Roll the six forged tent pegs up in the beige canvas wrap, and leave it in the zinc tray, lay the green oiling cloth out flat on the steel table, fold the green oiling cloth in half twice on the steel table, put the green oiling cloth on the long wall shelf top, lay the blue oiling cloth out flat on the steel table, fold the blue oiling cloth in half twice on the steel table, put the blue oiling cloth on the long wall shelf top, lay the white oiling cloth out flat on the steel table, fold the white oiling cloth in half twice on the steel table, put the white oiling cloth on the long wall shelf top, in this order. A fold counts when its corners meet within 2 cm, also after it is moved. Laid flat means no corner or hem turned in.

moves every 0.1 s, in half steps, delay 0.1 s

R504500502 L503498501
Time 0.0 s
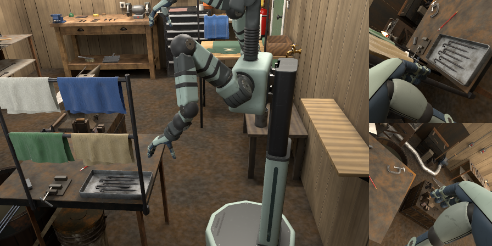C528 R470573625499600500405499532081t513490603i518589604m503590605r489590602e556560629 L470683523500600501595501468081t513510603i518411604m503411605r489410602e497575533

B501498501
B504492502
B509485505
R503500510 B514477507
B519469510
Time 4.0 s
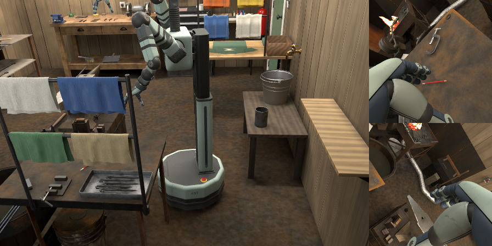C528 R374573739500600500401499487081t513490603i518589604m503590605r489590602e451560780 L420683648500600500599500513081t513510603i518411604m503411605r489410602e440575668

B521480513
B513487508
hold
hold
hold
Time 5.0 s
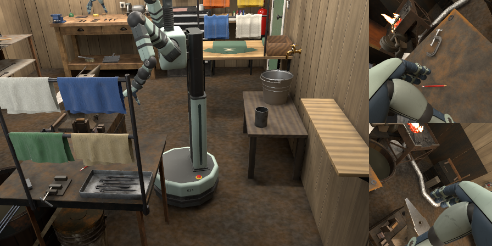C528 R368573741500600500401500485081t513490603i518589604m503590605r489590602e443560784 L416683651500600501599500516081t513510603i518411604m503411605r489410602e436575672

hold
hold
R501508506498498501500
R501520513498494501500e493492525
R502536524498488501500e488484553
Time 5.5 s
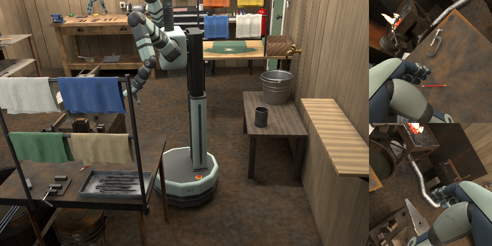C528 R369575741499600499402499483081t513490603i518589604m503590605r489590602e443559787 L416683651499600501599501516081t513510603i518411604m503411605r489410602e436575672

R506552531498484501500
R510566538498478504500
R511576540498474504500e461494621
R511580540498474504500e440514617
R508582539498474504500e430530611
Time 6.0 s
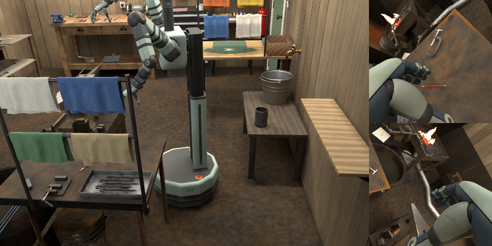C528 R370593750497600497407496463081t513490603i518589604m503590605r489590602e435557816 L416683651499600501599501516081t513510603i518411604m503411605r489410602e436575672

R507582540498474504500e429542602
R508580542498474504500e445546593
R510578542498474504500e463546585
R512580541497474502500
R511580540497474502500
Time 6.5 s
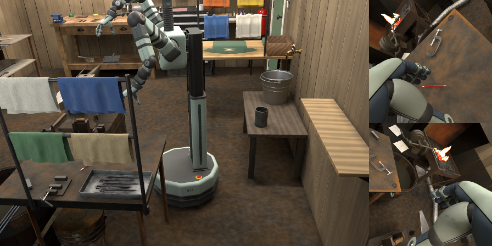C528 R372614760494600493419491443081t513490603i518589604m503590605r489590602e423568841 L416683651499600501599500516081t513510603i518411604m503411605r489410602e436575672

R509582541498474504500
R508582539498474504500
R508580539497474502500
R509580541495474503500
R509580541496476505500
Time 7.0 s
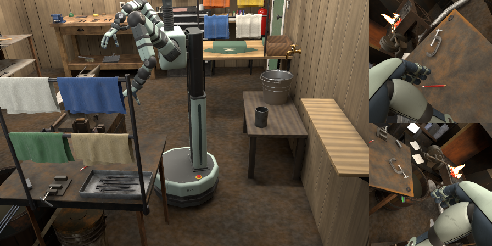C528 R373636771493599489435487425081t513490603i518589604m503590605r489590602e419584859 L416683651499600501599500516081t513510603i518411604m503411605r489410602e436575672

R509580541498476504500
R508578539498474504500
R507570533498476504500
R507558528498480504500
R505542520498486501500
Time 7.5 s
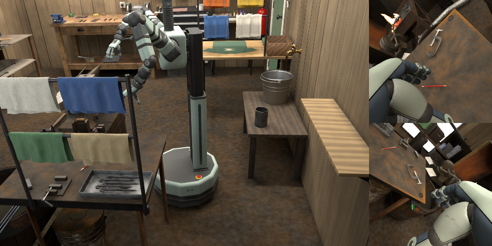C528 R375656780492599485453483413081t513490603i518589604m503590605r489590602e420601870 L416683651499600501599500516081t513510603i518411604m503411605r489410602e436575672

R505524513500492500500
R504510507
R503502501
hold
hold
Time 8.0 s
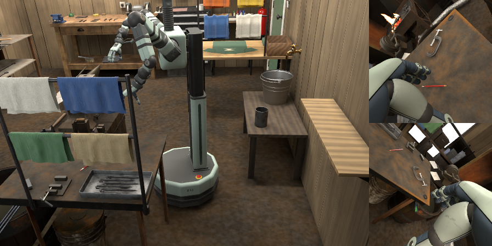C528 R375660782493599485456483412081t513490603i518589604m503590605r489590602e420603872 L416683651499600501599501516081t513510603i518411604m503411605r489410602e436575672

hold
hold
R503498501
R504496502
hold
R503498501
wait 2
R503502501500496500500
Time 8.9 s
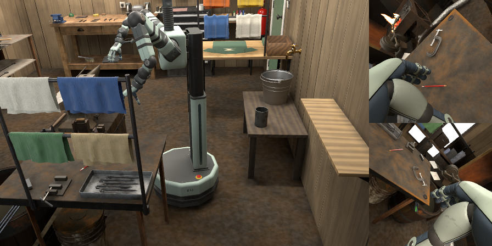C528 R375659782493599485456483412081t513490603i518589604m503590605r489590602e421603872 L416683651499600501599500516081t513510603i518411604m503411605r489410602e436575672

R503504501503492501500
R502508499504486500500
R502512499507480501500
R502516499509474500500
R502516499511470499500
